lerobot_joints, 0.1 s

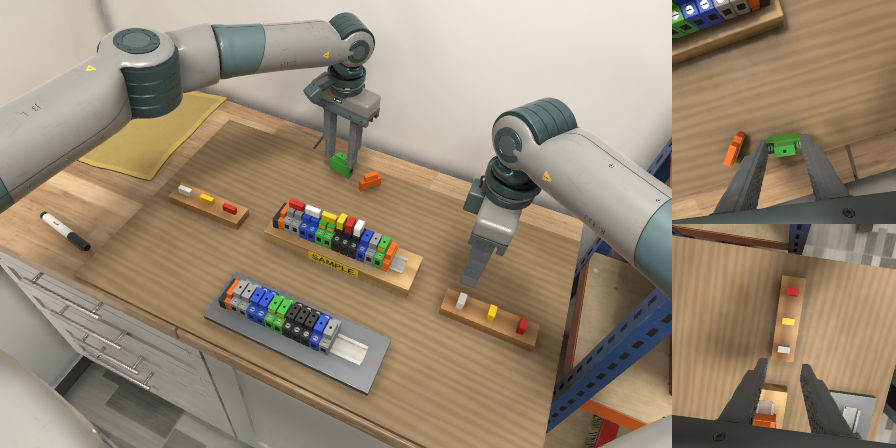R joints 98 46 -96 104 -85 88 -36, 602 -255 146, 0 0 -100, -100 -7 0, 44. L joints 88 6 -97 43 -86 84 -149, 792 81 66, -1 1 -100, 11 99 1, 44. Torso joints 732. Base. Camera 120 -258 748, 57 29 -77, 49 -87 4
{"right_j1.pos": 97.7, "right_j2.pos": 45.8, "right_j3.pos": -96.1, "right_j4.pos": 104.5, "right_j5.pos": -85.4, "right_j6.pos": 87.9, "right_j7.pos": -35.5, "right_grip.pos": 34, "left_j1.pos": 88.4, "left_j2.pos": 6.3, "left_j3.pos": -96.9, "left_j4.pos": 43.0, "left_j5.pos": -86.1, "left_j6.pos": 84.2, "left_j7.pos": -149.4, "left_grip.pos": 34, "t1.pos": 731.7, "forward.pos": 0.0, "left.pos": 0.0, "turn_left.pos": 0.0}

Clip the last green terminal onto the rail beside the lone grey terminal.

{"right_j1.pos": 97.2, "right_j2.pos": 47.7, "right_j3.pos": -96.1, "right_j4.pos": 104.0, "right_j5.pos": -85.9, "right_j6.pos": 87.9, "right_j7.pos": -38.0, "right_grip.pos": 34, "left_j1.pos": 87.8, "left_j2.pos": 6.0, "left_j3.pos": -97.1, "left_j4.pos": 42.3, "left_j5.pos": -86.2, "left_j6.pos": 83.8, "left_j7.pos": -149.8, "left_grip.pos": 3, "t1.pos": 731.8, "forward.pos": 0.1, "left.pos": 0.0, "turn_left.pos": 0.0}
